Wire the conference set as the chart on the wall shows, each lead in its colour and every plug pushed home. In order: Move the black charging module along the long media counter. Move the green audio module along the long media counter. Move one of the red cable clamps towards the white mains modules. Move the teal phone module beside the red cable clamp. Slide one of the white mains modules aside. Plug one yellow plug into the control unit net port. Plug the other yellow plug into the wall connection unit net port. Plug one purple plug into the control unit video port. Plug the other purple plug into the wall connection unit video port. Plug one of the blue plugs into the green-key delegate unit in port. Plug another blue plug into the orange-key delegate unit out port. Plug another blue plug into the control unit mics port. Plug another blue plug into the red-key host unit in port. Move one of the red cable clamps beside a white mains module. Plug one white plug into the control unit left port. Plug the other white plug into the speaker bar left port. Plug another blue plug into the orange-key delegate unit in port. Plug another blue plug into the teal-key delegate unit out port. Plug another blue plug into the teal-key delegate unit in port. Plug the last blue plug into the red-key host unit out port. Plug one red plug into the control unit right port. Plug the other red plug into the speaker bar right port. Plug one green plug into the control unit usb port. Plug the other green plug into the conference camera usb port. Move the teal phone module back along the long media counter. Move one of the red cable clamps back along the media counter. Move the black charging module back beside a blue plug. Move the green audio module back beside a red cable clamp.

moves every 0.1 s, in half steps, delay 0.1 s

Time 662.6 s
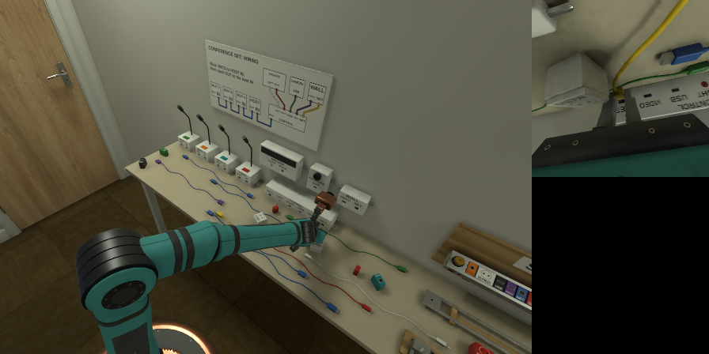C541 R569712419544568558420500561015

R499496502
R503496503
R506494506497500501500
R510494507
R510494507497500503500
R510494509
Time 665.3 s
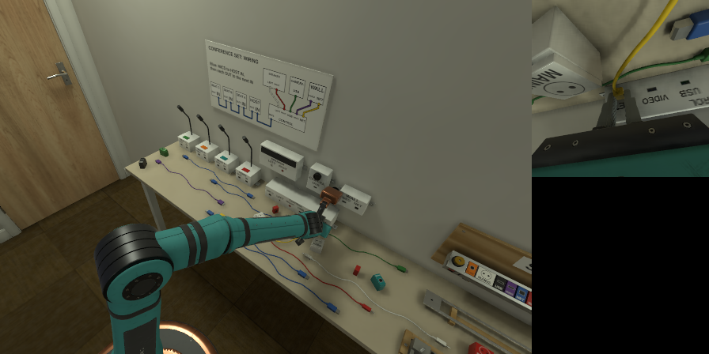C541 R574711425543570557421500561015

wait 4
R498496499500500500515
hold
hold
hold
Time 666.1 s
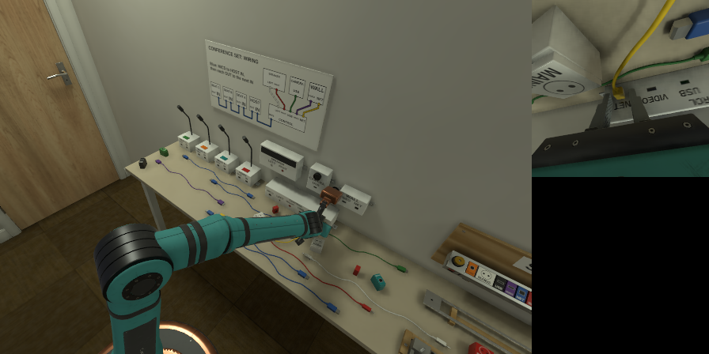C541 R574711425543570557421500561030

R497496497
R490484493500498500500
R480468485500496500500
R456452481501488498500
R430444482501478498500
R408456491501466498500
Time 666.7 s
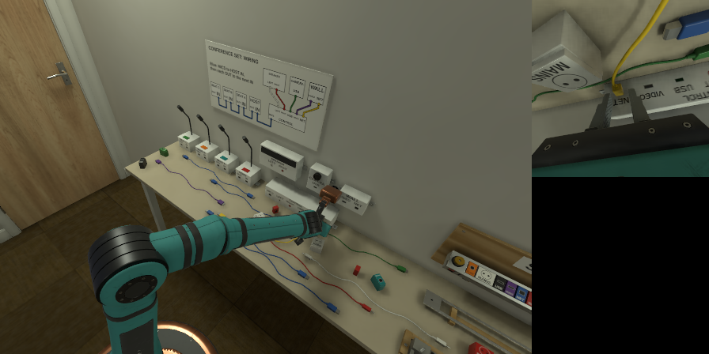C541 R572707423542570557420500559030

R396470504502456501500
R388488514502450501500
R386496520502448501503
R384498521502446501500
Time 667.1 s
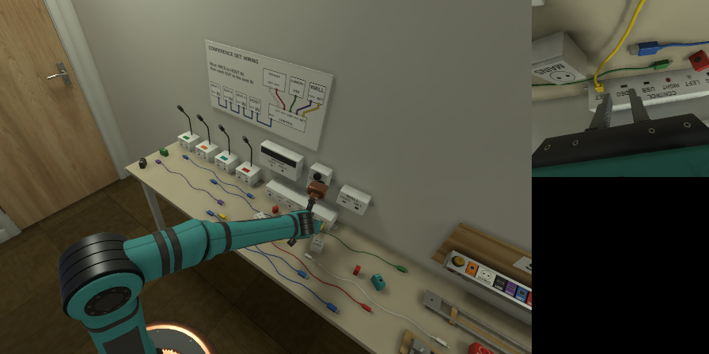C541 R558702422531570565410500543030

R384498521502446501500
R384500521500446500500
R384500521499446502500
R383498519501444503500
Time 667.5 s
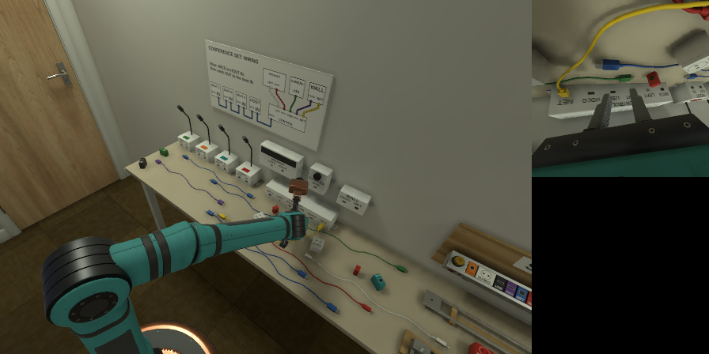C541 R541702426512569571401501517033

R383498517501444503500
R383500517502444501500
R383500517502446501500
R383500517501446503500
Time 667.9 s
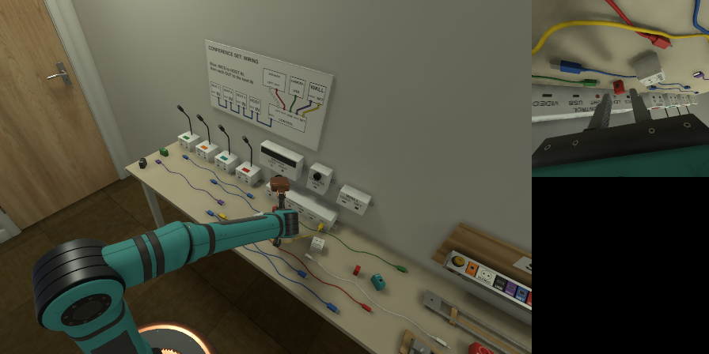C541 R523702429492569572401501488033

R384500515501446503500
R384500515499444502500
R384500513499444502500
R384498513499444502500
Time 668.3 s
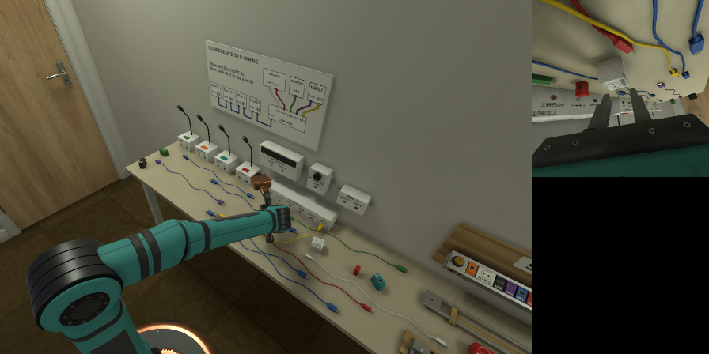C541 R506703431472569567408501461033

R385500511501446503500
R385500511501446503500
R389500510501446503500
R398502509499450502500
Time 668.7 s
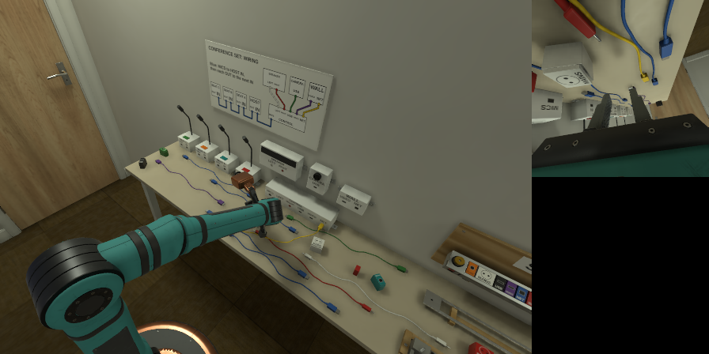C541 R489703433455569557422501437033

R409506508499456502500
R433510506499468502500
R455514502499478502500
R475512500
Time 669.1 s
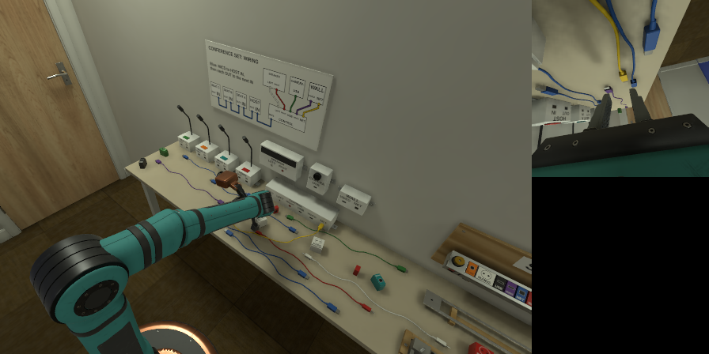C541 R474704435442569544439500420033

R487510500500492500500
hold
R496502499
hold
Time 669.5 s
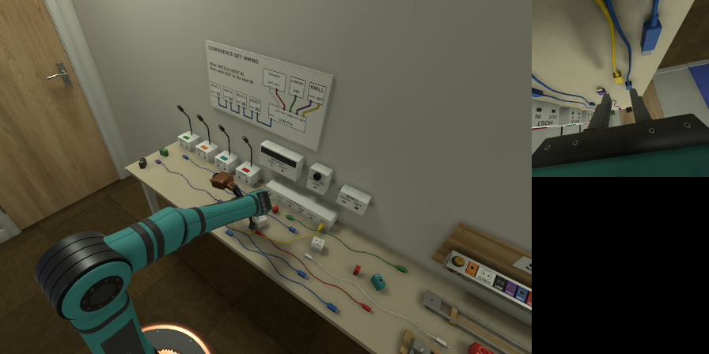C541 R471706435440569541444500417033

hold
hold
R491508503501502503500
R484518510501504503500
R477532513501506503500
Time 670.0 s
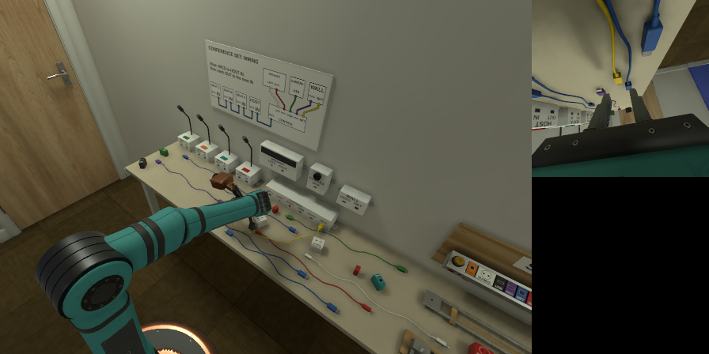C541 R470706435439568541444500417033

R476542515
R480540510500504500500
R487534506
R495522503
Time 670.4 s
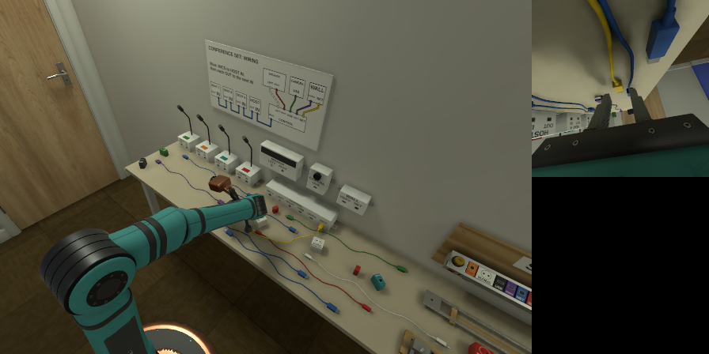C541 R467713438440568542442500418033

R498512499
hold
hold
hold
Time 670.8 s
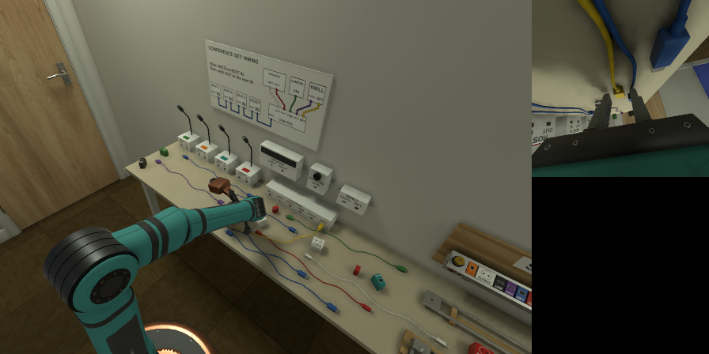C541 R467715438440568543442500419033

R499498497500500500467
hold
hold
hold
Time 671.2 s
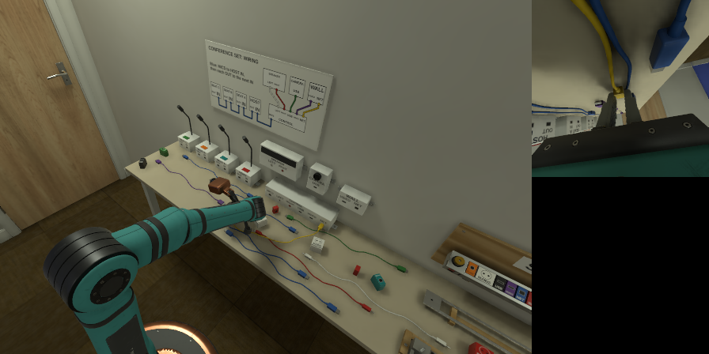C541 R467715438440568543442500419015

R501488498
R501472498500502500500
R509444497500506500500
R523418493500514500500
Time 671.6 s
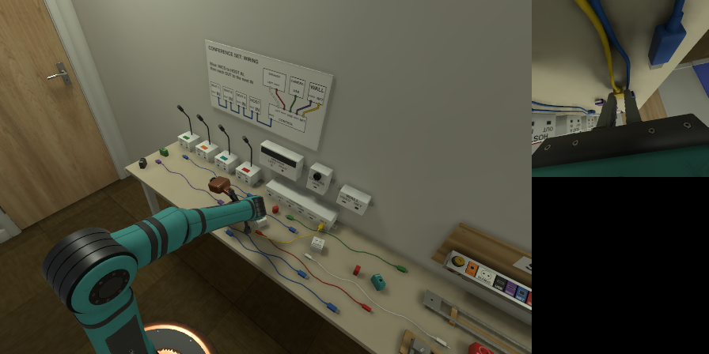C541 R467713438440568543442500419015

R542394486500526500500
R563378480502538501500
R575370476502546501500
R584366475503550499500
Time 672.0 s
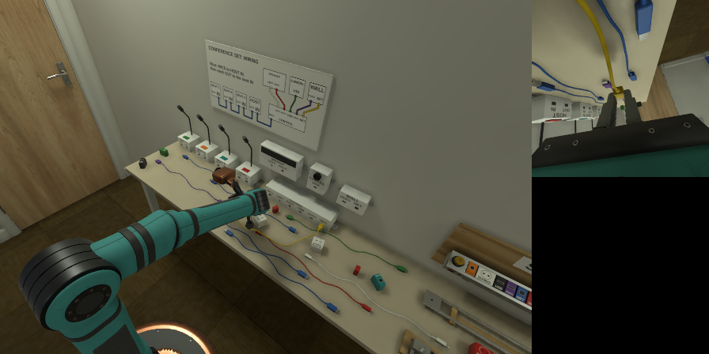C541 R473698436446568550431499427015

R591370473501552498500
R596372470501554498500
R606382465500554500500
R616394460500554500500
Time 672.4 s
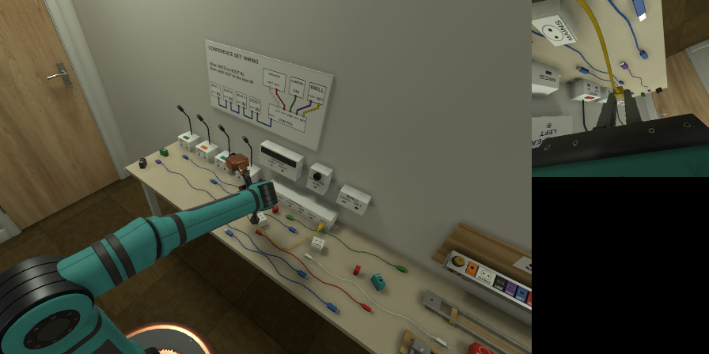C541 R489676431464568564413499451015

R629412453500554500500
R637428448501554498500
R642444443501552498500
R646456438499550497500
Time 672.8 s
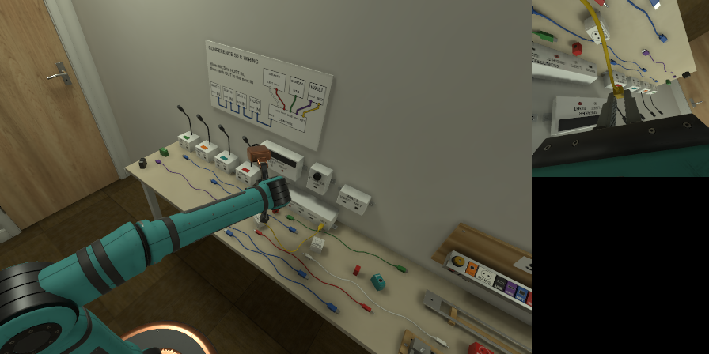C541 R506665425480568571403499474015

R651466437499548497500
R651470435499548497500
R653474438501548498500
R653478438499550497500
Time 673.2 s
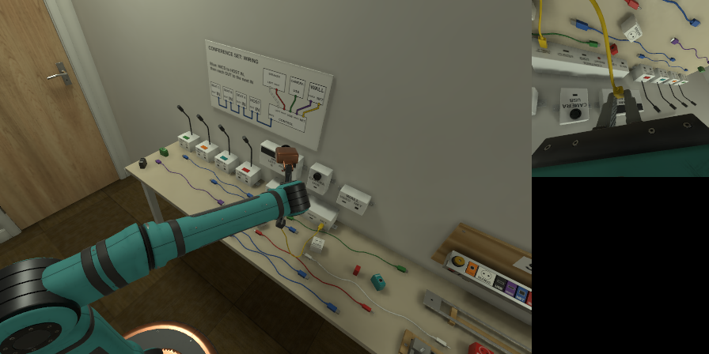C541 R529660416498568573400499499015

R657488444499550497500
R660502449498552499500
R660520459498552499500
R657538469501552498500
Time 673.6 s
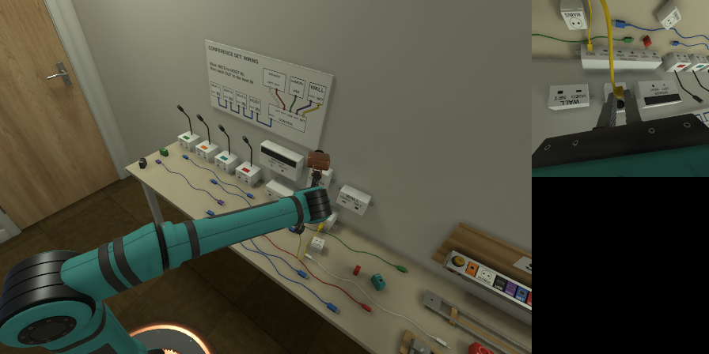C541 R553658408517568571403499524015

R654554480501552498500
R651566488499550497500
R637570500499546497500
R617570517499536497500
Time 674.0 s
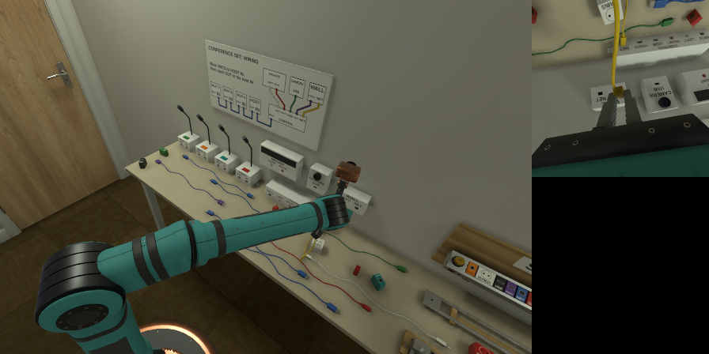C541 R576666404535568564413498549015

R588558526499524497500
R556542529
R532528523
R514516515
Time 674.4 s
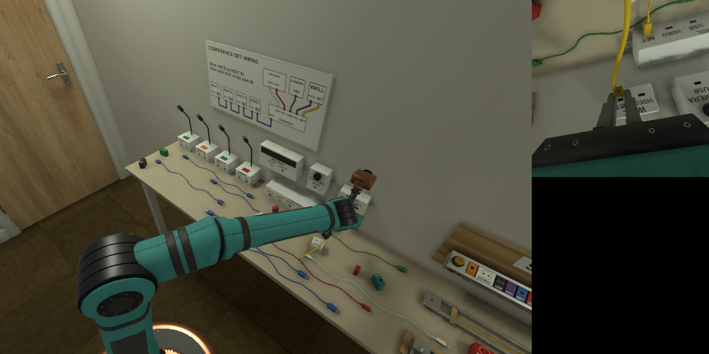C541 R590675408543569559420499560015

R507508511
hold
hold
hold
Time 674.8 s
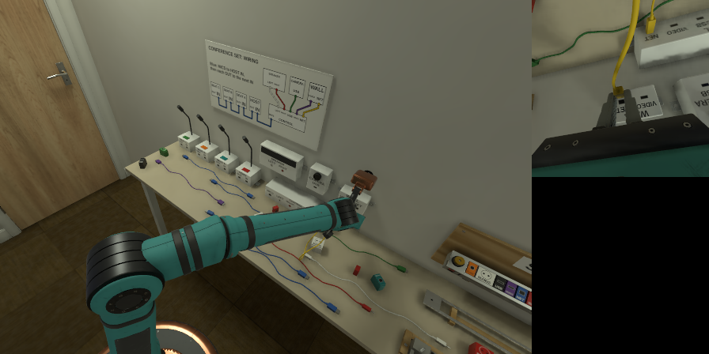C541 R591676409544568558420499560015

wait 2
R501496503
R504496506
R508496509
R510496509
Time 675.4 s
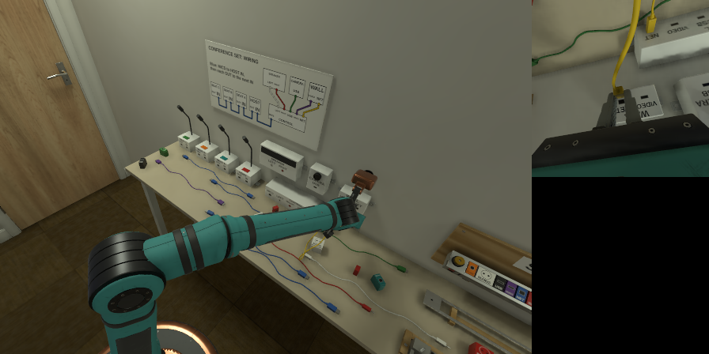C541 R592676410544569558420499560015

R510494509500502500500
R510494509
R508492509
R508494509
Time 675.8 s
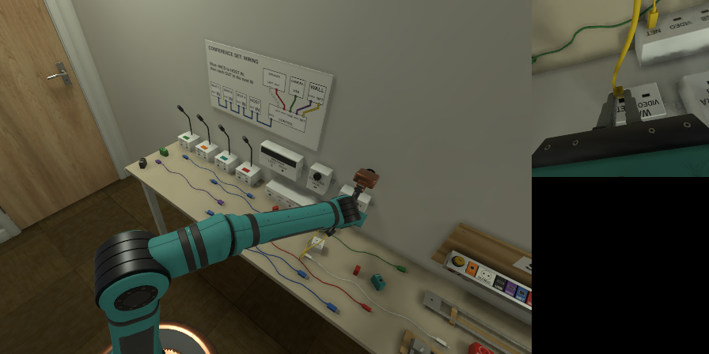C541 R594676411544569558421499561015

R508494509499500497500
R510494509
R510494509
R510494509
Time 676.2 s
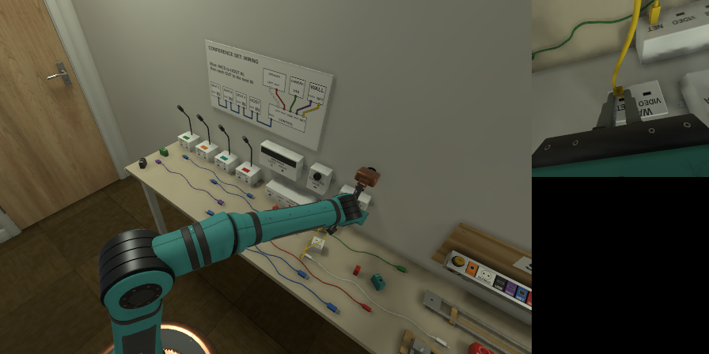C541 R595676413544569558421500561015

R507496511
R507498511
R506498513
R507496511
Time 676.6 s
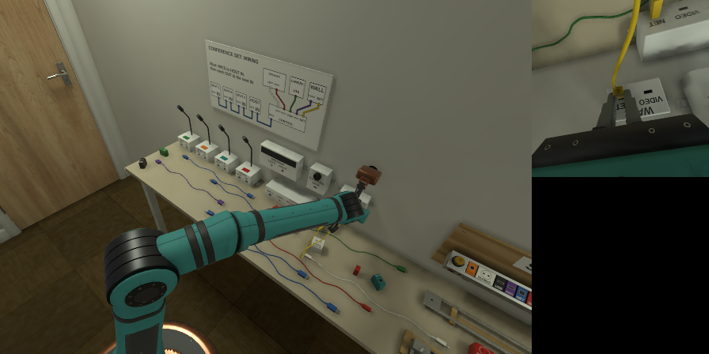C541 R597675415544569558421500561015

R507496511
R508498513
R508498513500500500500
R508498513
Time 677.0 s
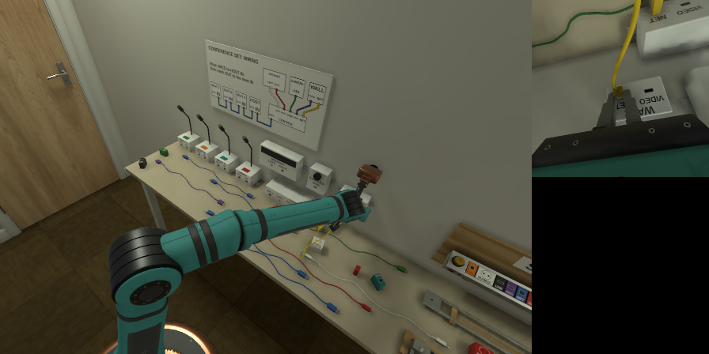C541 R598675416544569557421500561015

R510498516
R512498516
R510498516
R498498499500500500500
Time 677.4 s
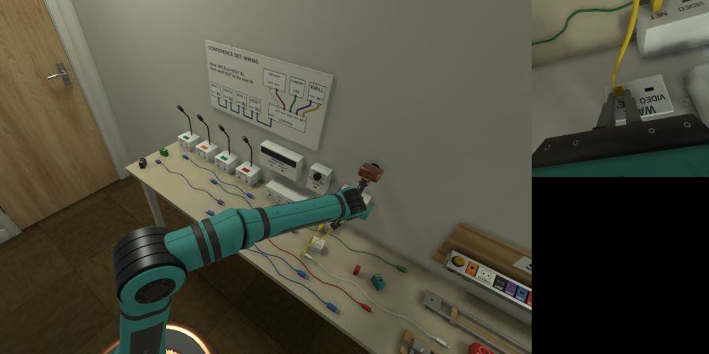C541 R599675417544570557421500561015

R498498499503500499500
hold
hold
R497498501
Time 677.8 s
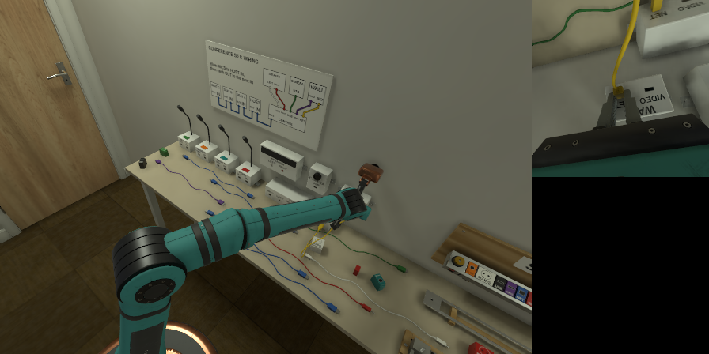C541 R599675417544569557421500561015

hold
R497498501501500498515
hold
hold
hold
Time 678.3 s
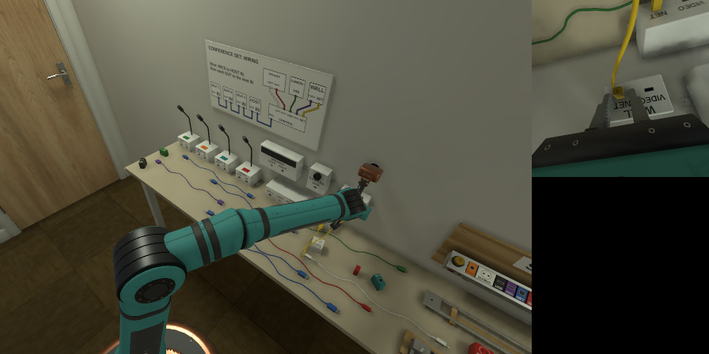C541 R599675417544569557421500561030

hold
R492490493
R482478484500502500500
R459468478500506500500
R429464479500514500500
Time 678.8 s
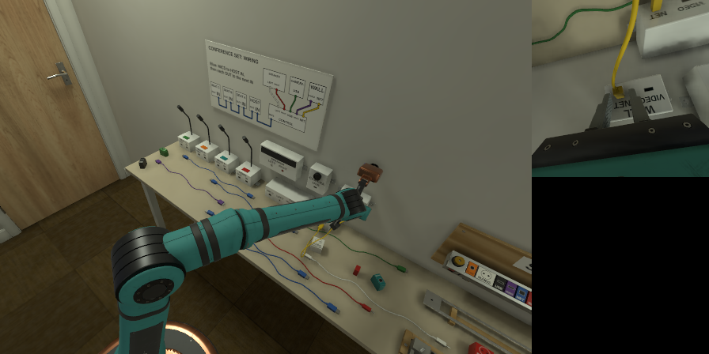C541 R598675417544569557421500561030

R400478497501524498500
R378498519501534498500
R370518538501540498500
R371526547501540498500
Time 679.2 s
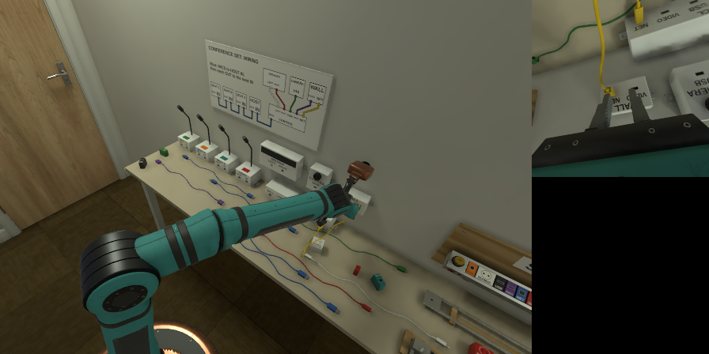C541 R586671415550569553427500569030

R375528548503540499506
R376528546503540499500
R373530547502542501500
R369532548500544500500
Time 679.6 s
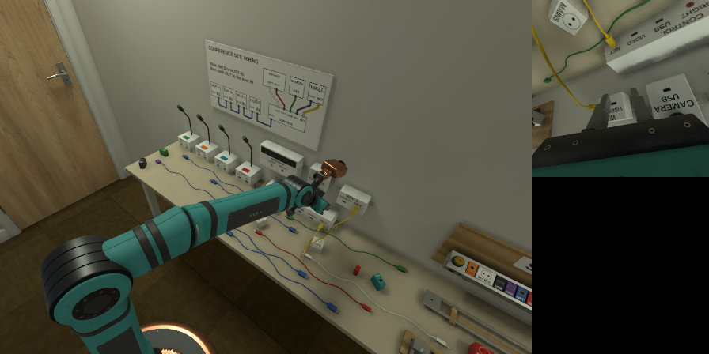C541 R567676422560568541444500583036

R366532549500544500500
R364534551501546498500
R362534550503546499500
R362532550503546499500
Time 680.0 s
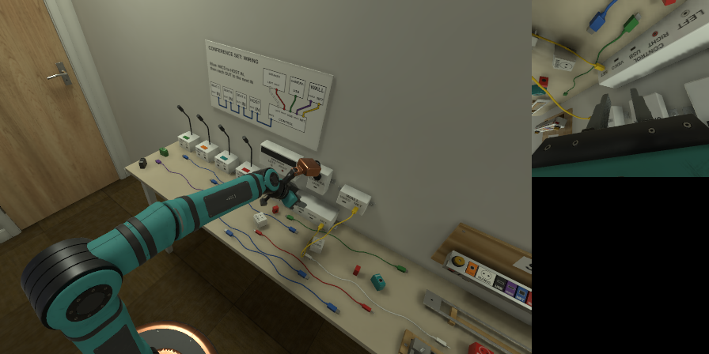C541 R547681430568568526464500593036

R360534549501546498500
R360534549500546500500
R358536549500546500500
R358536549500546500500
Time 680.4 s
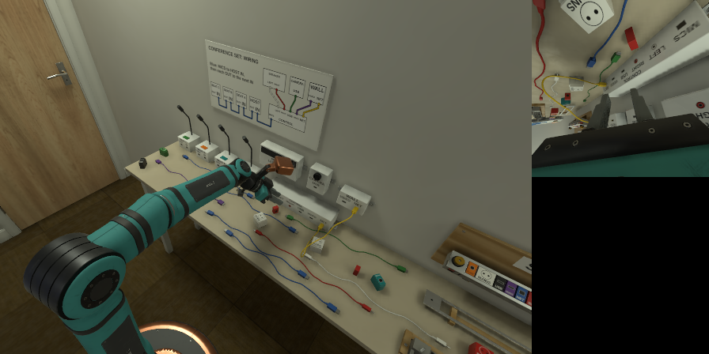C541 R526687437573567510487500599036

R358536549500548500500
R358536551500548500500
R356536550499548502500
R354538549499546502500
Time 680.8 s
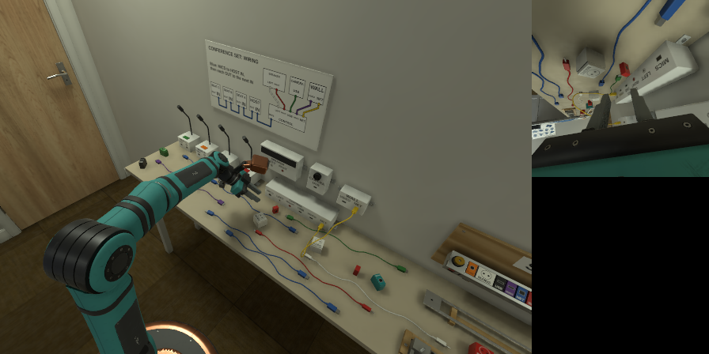C541 R505692445574566492511499599036

R354538549499546502500
R354538547499546502500
R358536549499546502500
R368536544499544502500
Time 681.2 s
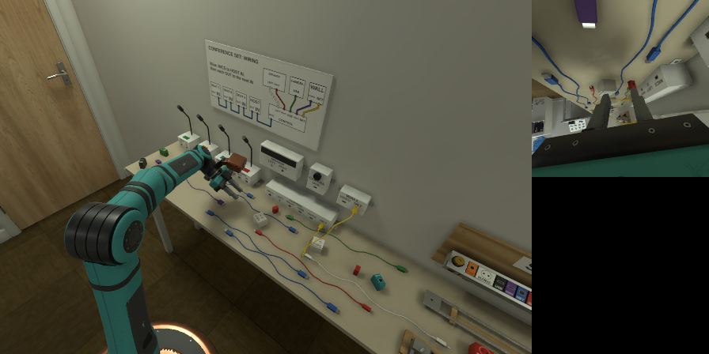C541 R482698453571566475534498594036

R387536537499538502500
R418532526497528503500
R449528515
R475520507499510504500
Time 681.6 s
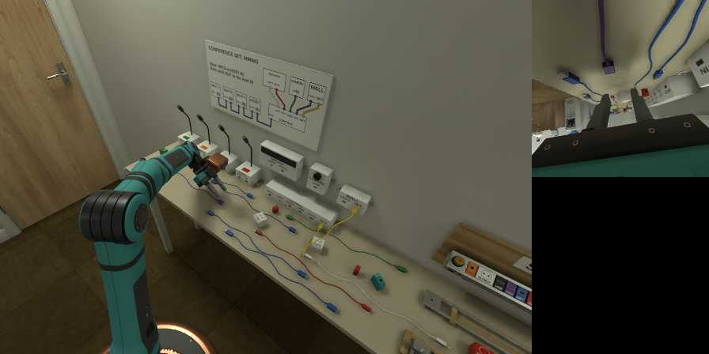C541 R464703460565566462553498585036

R487514502
hold
R496504499
hold
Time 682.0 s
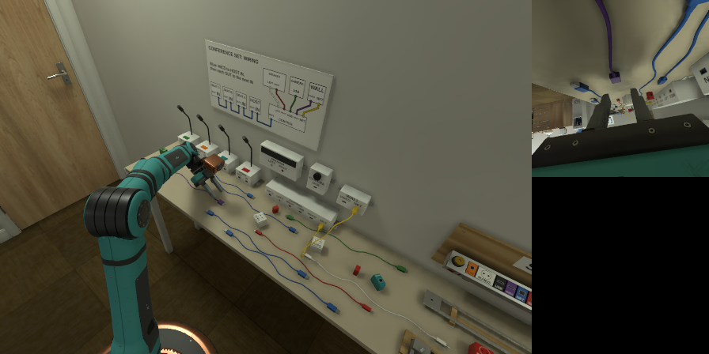C541 R461706461562566459556499583036

hold
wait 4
R501496496
hold
hold
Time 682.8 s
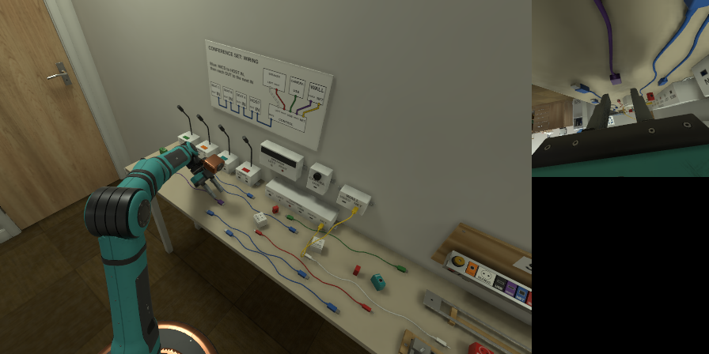C541 R461707461562567458556499583036

hold
R501500496
R505506491500502500500
R511516485500506500500
R515530480499508502500
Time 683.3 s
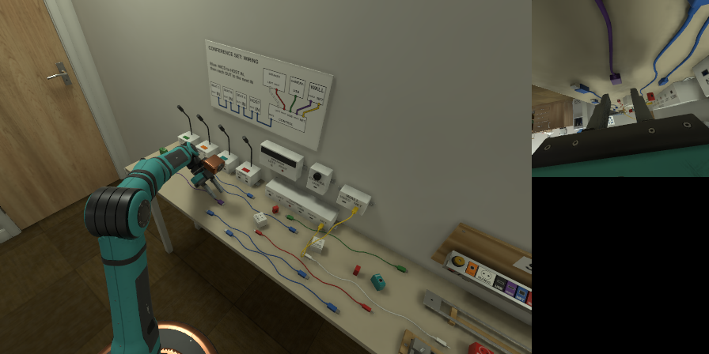C541 R461707460562567458557499583036

R518540478499508502500
R512540481
R508532488
R502520492
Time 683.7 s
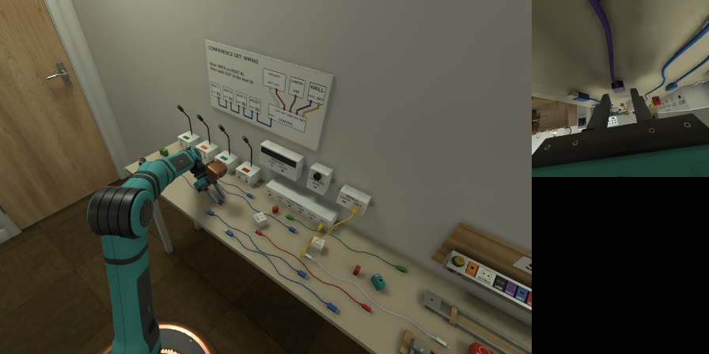C541 R463713457560567456560500580036

R501510496
hold
R501500498
R501498498500500500464
